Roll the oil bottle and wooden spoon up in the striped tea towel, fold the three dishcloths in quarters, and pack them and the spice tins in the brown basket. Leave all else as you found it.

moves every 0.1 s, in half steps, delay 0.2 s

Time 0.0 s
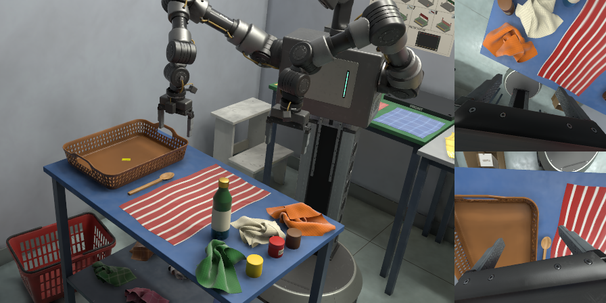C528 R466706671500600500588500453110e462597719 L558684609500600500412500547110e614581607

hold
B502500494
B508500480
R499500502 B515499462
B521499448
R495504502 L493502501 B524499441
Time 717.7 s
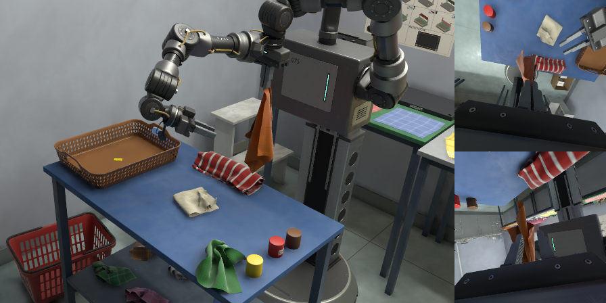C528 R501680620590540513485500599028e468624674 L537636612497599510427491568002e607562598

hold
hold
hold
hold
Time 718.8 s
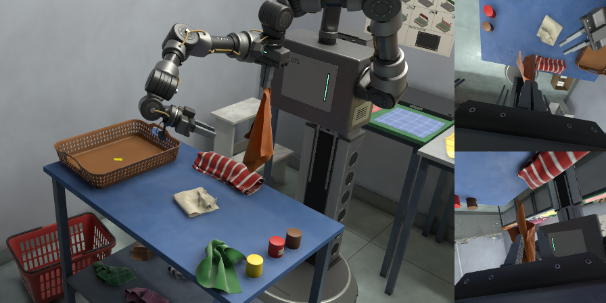C528 R501680620590540513485500599028e468624674 L537636612497599510427491568002e607562598

R557486499499488502500
R555488500499488502500
R554486502499488502500
R554486502501488503500
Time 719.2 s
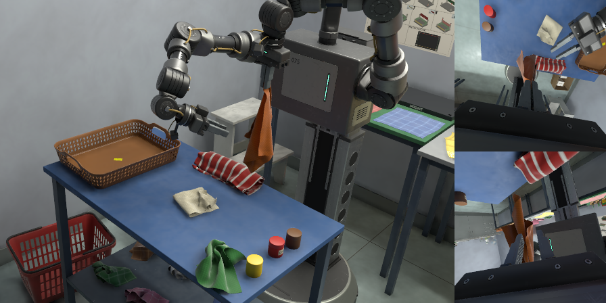C528 R512678620588542521477500597028e471622671 L537636612497599510427491568002e607562598

R552488501501490503500
R546500504499494502500
R535510507
R527514510
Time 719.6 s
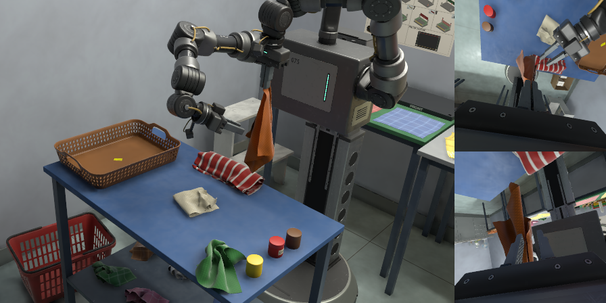C528 R524675620585544529469499595028e474620668 L537636612497599510427491568002e607562599

R524514511
R517508507
hold
hold
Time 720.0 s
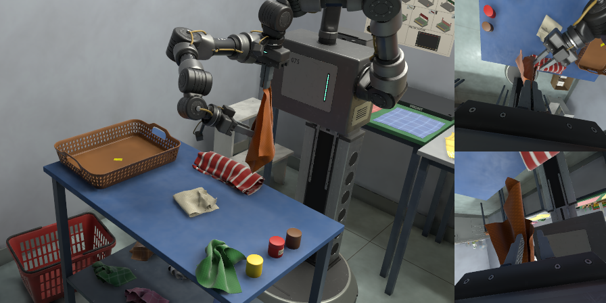C528 R531678622585544529468500595028e471626669 L537636612497599510427491568002e607562598

R500500500
hold
hold
hold
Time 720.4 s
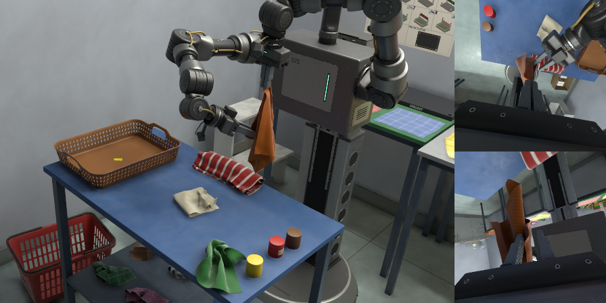C528 R532678622585544529468500595028e471626669 L537636612497599510427491568002e607562598

hold
hold
hold
hold
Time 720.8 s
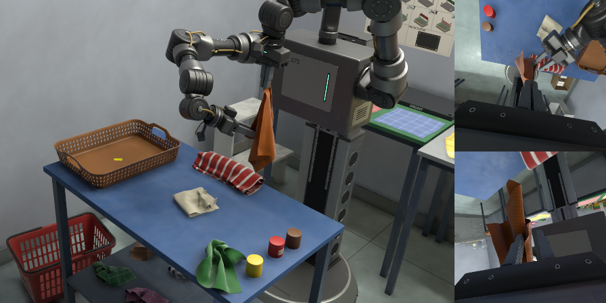C528 R531678622585544529468500595028e471626670 L537636612497599510427491568002e607562598

hold
hold
hold
hold
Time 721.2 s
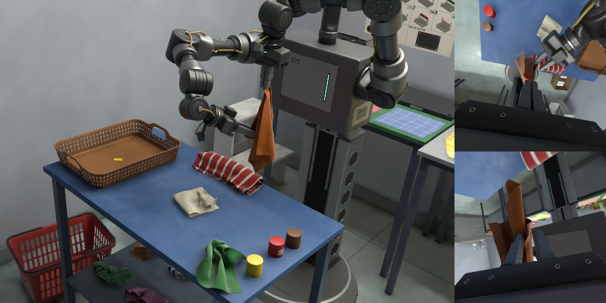C528 R531678622585544529468500595028e471626670 L537636612497599510427491568002e607562598

hold
R497510501
R495518502
R497514501
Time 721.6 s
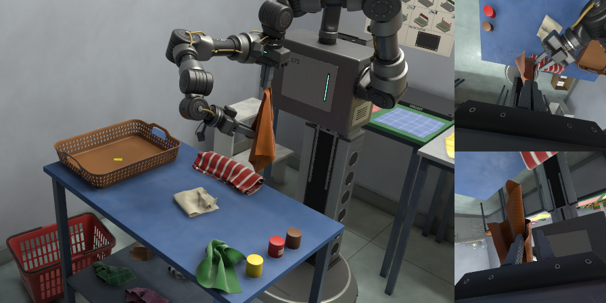C528 R531678622585544529468500595028e471626669 L537636612497599510427491568002e607562598

hold
R500502500
hold
R500500500500500500472
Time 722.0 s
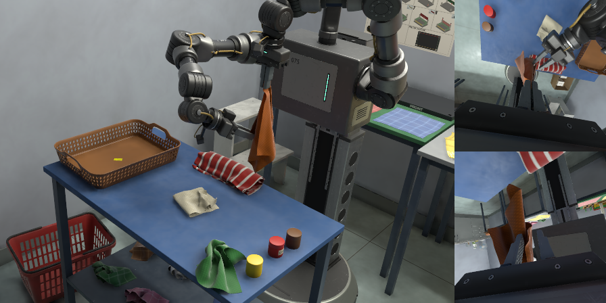C528 R531681622585544529468500595028e471628669 L537636612497599510427491568002e607562598

hold
hold
hold
hold
hold
